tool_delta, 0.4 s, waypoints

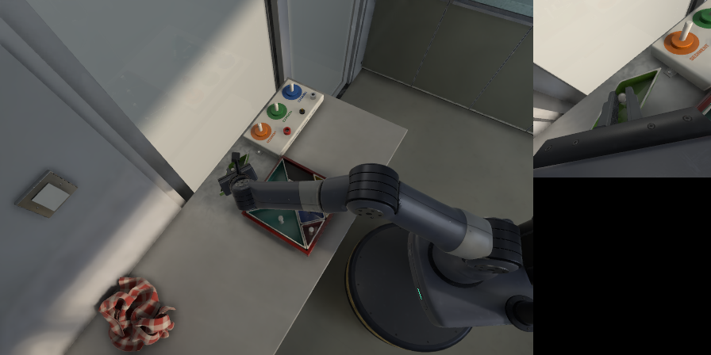R -219 903 457, -34 65 68, 88 -2 47, 15. Base. Camera 1006, -10 90 42, 99 11 0

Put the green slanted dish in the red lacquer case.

R500551464526501478485 B500500500
